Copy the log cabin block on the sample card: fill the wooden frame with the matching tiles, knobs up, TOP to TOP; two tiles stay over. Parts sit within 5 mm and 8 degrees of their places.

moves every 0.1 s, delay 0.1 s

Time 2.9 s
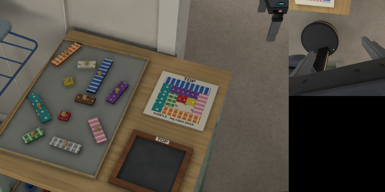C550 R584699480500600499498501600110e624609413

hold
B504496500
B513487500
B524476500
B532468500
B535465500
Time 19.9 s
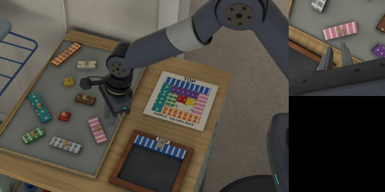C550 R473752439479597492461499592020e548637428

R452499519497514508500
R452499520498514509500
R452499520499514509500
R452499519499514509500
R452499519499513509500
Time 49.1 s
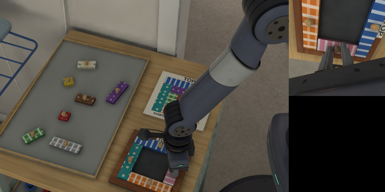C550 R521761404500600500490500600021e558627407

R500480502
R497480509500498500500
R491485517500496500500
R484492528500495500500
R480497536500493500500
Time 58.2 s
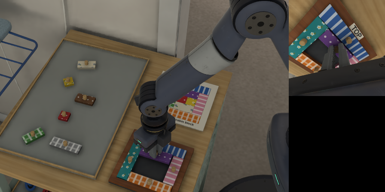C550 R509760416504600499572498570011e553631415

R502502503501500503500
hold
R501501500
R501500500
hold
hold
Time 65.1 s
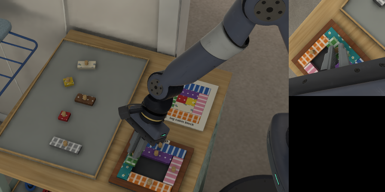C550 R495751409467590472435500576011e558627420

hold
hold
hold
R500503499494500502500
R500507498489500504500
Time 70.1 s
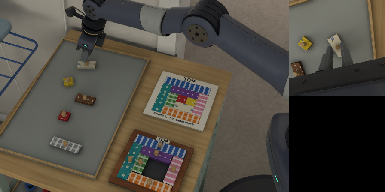C550 R454754506475597506526500597020e538678458

R501500499500500500500
hold
hold
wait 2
R501498499
hold
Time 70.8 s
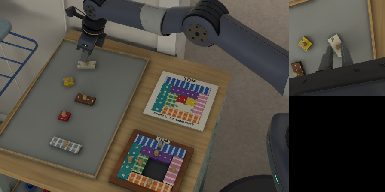C550 R454754505475597506526500597020e538678458

hold
R501499499
hold
R501500499
R501507500
R501514501
R501515501
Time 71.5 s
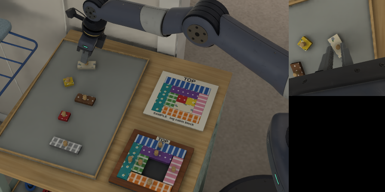C550 R454757505475597506526500597020e538678458

R501510500
R501505499
hold
hold
hold
R501499500500500500480
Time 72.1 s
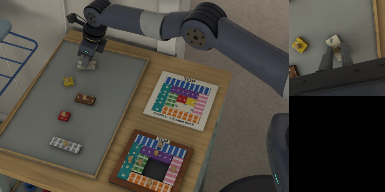C550 R454761505475597506526500597020e538681459

hold
hold
hold
R501492500
R501481500
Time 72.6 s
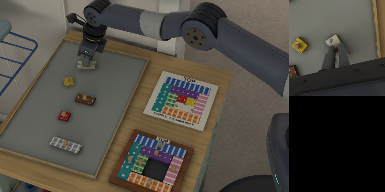C550 R454761505475597506526500597011e538681459

R503474495
R508476485500502500500
R514482473500503500500
R520491463500504500500
R524497456500505500500
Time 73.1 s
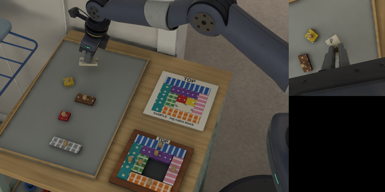C550 R458750497475597507529500596011e540666455

R526499451500505500500
R526499450500505499500
R527499449499505499500
R527499451499505500500
R527499450500505500500
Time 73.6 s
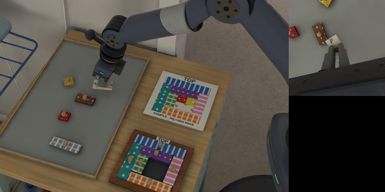C550 R471750471476597510538500592011e547644441

R527499451500505499500
R527499450499505499500
R527499451499505500500
R527500451500506500500
R526500451500506500500
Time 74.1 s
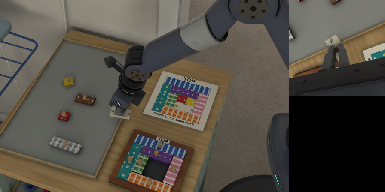C550 R485750444477597513548500588011e553632426

R526499450499505500500
R526499451499505500500
R527500451499505500500
R526501452499505500500
R524502456500505499500
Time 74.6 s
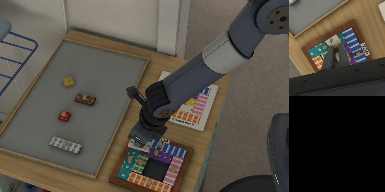C550 R499750417478596515556500583011e560625411

R520505462500504499500
R515508473499503500500
R510508484499502500500
hold
R501500499
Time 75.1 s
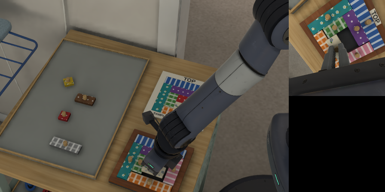C550 R507753401480597516561500579011e562624401

hold
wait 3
R500500502
hold
hold
hold
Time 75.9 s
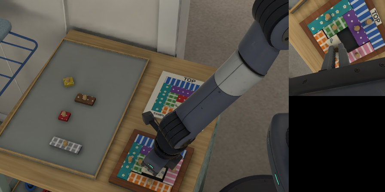C550 R507753402480597516561500579011e562625401

R501504502
R502509504500501500500
R502511503
R502510501
R501508501
R501506500
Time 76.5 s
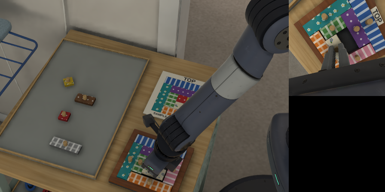C550 R507758402480597516562500579011e558627401

R500504499
R500503498
R500502499
R500501500
hold
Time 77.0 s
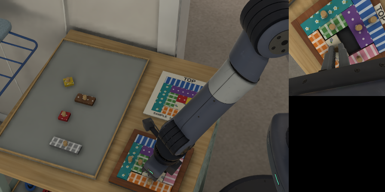C550 R507760402480597516562500579011e557629400

R501500501
hold
hold
R501500501500500500510
hold
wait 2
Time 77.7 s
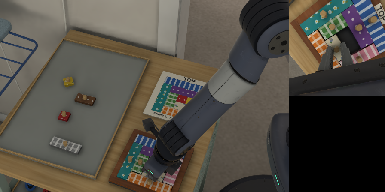C550 R507761402480597516562500579020e556629400

R500494500
R500484500
R497478505500499500500
R492479513500498500500
R484487522500497500500
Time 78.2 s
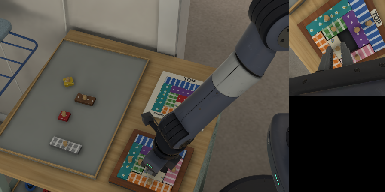C550 R506754403480597516561500579021e560626401

R477494530500496500500
R472498536501496501500
R470500539501495501500
R469500541500495501500
R469499541500495501500
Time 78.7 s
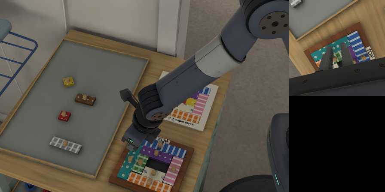C550 R492752421478596515554500584021e557627411

R469499541501495501500
R468499540501495501500
R469500541501495501500
R469499541501494501500
R469499540501494501500
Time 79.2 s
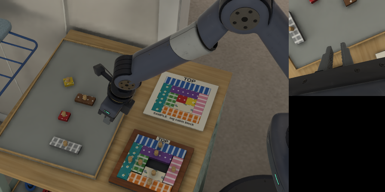C550 R475752443476596513546500589021e549635423

R469499540501495501500
R469500541500495501500
R469500541500495501500
R469499540501495501500
R469499539501495501500
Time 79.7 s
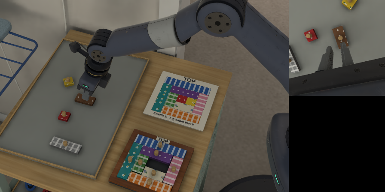C550 R457752466474596510536500593021e541649435

R471500538500495501500
R472501536500495502500
R476503531501496502500
R482505523501497501500
R489505514
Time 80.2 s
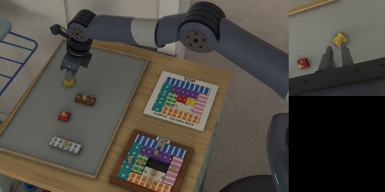C550 R443753485472595508528500596021e534671446

hold
R500499501
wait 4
R501499499
hold
hold
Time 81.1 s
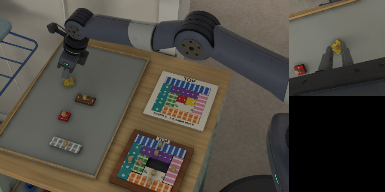C550 R441754487471595508527500596021e533679448

hold
R501506499
R500513499
R500515499
R501511500
R501505500
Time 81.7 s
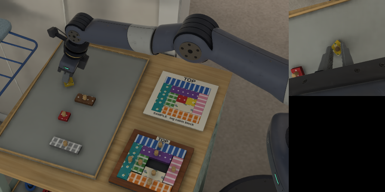C550 R440759487471595508527500596021e532682448

hold
hold
hold
R501499500500500500480
hold
hold
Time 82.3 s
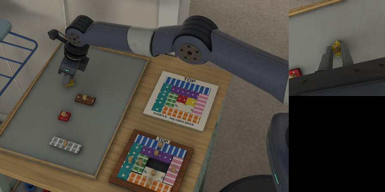C550 R440760487471595508527500596016e532683448

hold
hold
hold
R501493499
R501481499
R505474496
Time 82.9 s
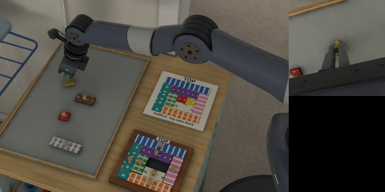C550 R440759487471595508527500596011e532683448

R511475490500502500500
R519482480500505500500
R527491471500507500500
R533497466500509500500
R535499464499509500500
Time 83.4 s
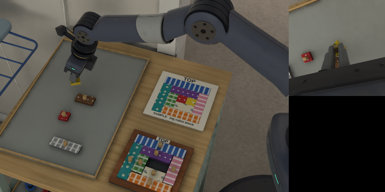C550 R450750477471595511535499594011e537661443

R536499463499509500500
R537499462500509499500
R536500463500509499500
R536500462499510500500
R536499463499510500500
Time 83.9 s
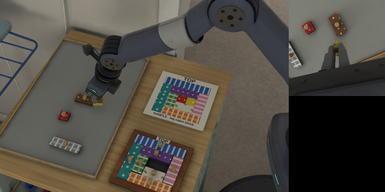C550 R468750457474595516551500586011e546641431

R537499462500509499500
R536499463500509499500
R536500463499510500500
R536500463499510500500
R537500462500509500500
